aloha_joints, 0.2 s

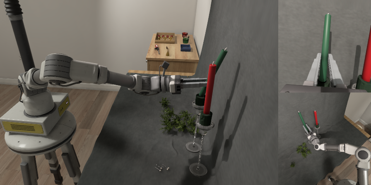R joints 43 60 64 97 -4 -53 131, 775 -30 344, 99 -4 13, -4 -100 0, 20. Torso joints 265. Camera 625 -811 729, -12 86 -50, 99 14 -1
[0.755, 1.051, 1.113, 1.692, -0.072, -0.924, 2.287, 0.25, 0.265]

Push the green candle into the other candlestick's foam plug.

[0.755, 1.113, 1.111, 1.700, -0.213, -1.027, 2.329, 0.00, 0.265]
